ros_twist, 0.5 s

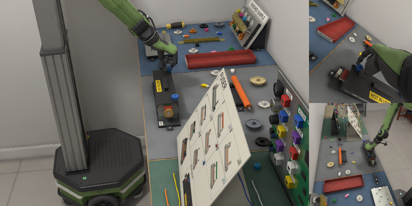R 366 -385 100, -1 2 -100, 100 -6 -1, 2, tips 3 37 124, 26 63 125, 7 44 70, -10 42 62. Base. Camera 158 -1817 843, 8 84 -53, 99 -14 -6

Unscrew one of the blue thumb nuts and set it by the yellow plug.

twist: {linear: {x: 0.000, y: 0.000, z: 0.000}, angular: {x: 0.00, y: 0.00, z: 0.00}}
gripper: {position: 0.008}
thumb: {thumb_x: -0.013, thumb_y: -0.041, thumb_z: 0.006}
index: {index_x: 0.008, index_y: 0.035, index_z: 0.008}
middle: {middle_x: 0.000, middle_y: 0.000, middle_z: 0.000}
ring: {ring_x: 0.000, ring_y: 0.000, ring_z: 0.000}
cmd_vel: {linear: {x: 0.000, y: 0.000}, angular: {z: 0.000}}
